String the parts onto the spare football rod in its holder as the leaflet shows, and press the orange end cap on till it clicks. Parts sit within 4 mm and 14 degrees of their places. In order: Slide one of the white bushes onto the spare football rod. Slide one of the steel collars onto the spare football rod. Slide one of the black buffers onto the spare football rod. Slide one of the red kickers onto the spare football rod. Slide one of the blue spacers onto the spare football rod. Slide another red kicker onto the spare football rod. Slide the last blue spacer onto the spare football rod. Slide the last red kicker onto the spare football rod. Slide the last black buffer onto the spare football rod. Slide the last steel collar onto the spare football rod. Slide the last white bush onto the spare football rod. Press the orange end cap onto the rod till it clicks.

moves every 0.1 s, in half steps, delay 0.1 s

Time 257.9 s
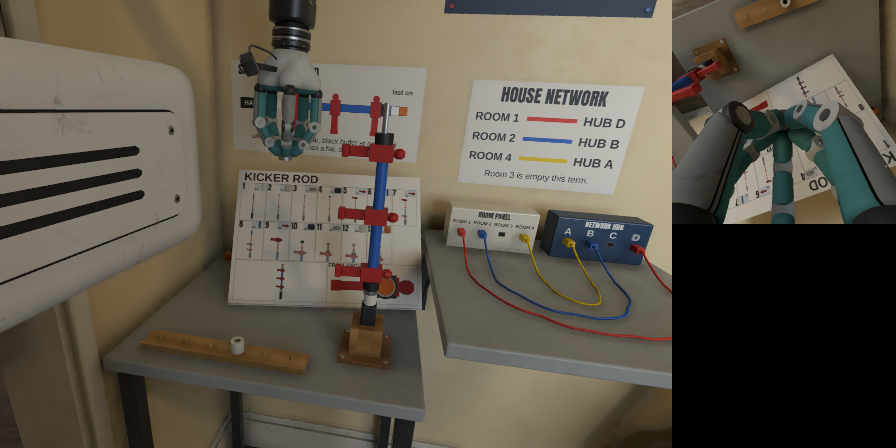C518 R486515407495600500484499599009t500489645i513495646m507510645r491510645l487495645e467396325

R576428476
R578428474
R580430472
R582434469
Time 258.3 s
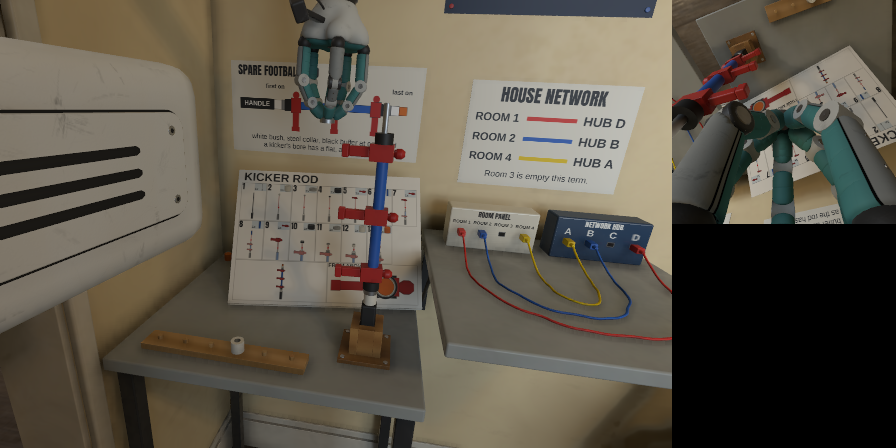C518 R503499402495600500484499599009t500489645i513495646m507510645r491510645l487495645e471392317

R584442467
R582450467
R564466471
R544480476
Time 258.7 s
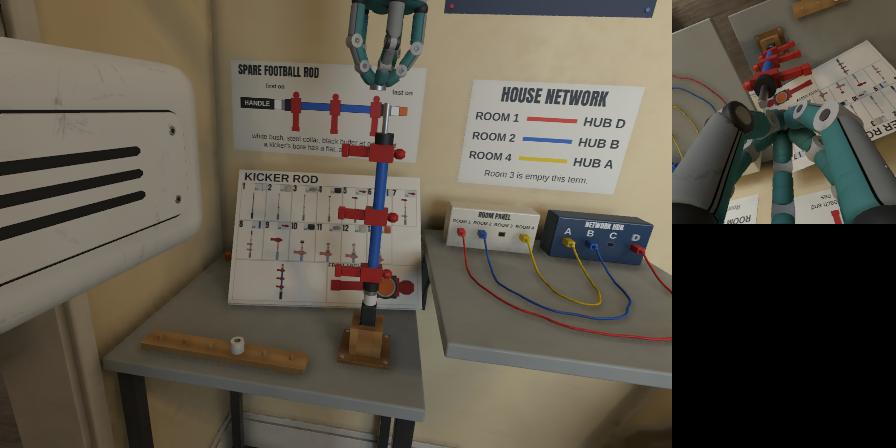C518 R520488396495600500484499599009t500489645i513495646m507510645r491510645l487495645e475391313

R523492486
hold
hold
hold
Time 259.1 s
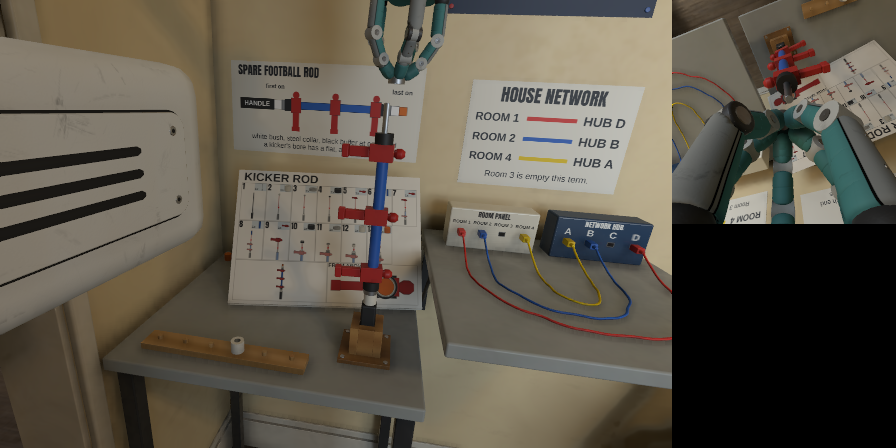C518 R523488394496600499484500599009t500489645i513495646m507510645r491510645l487495645e475391312

hold
hold
R500498496
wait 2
R500498498
hold
R498502496
R491514493
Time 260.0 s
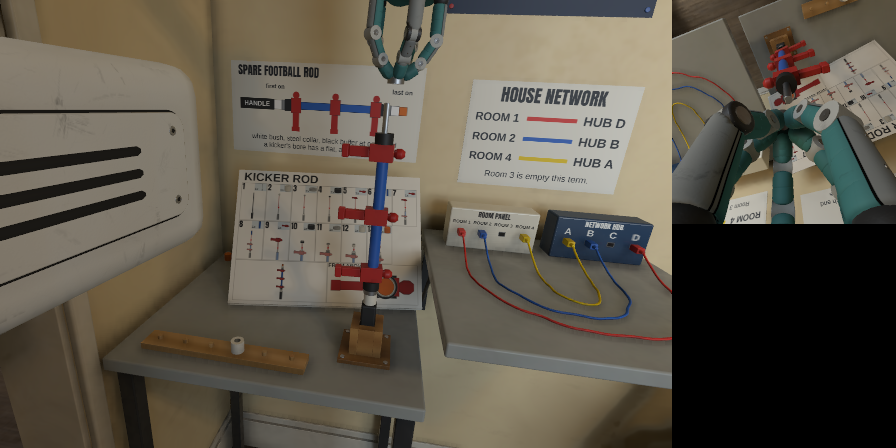C518 R523488394496600499484500599009t500489645i513495646m507510645r491510645l487495645e475391312

R485526489
R489528491
R496524494
R500518496
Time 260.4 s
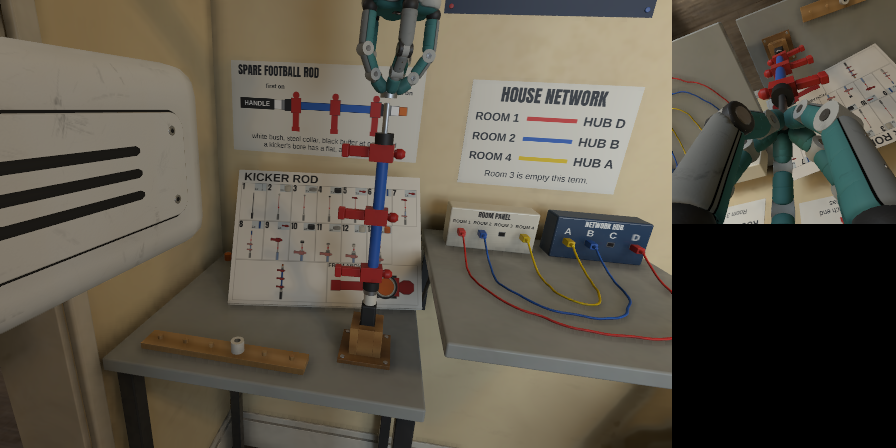C518 R521494393496600499484500599009t500489645i513495646m507510645r491510645l487495645e475391312

R500512498
R500506498
hold
hold
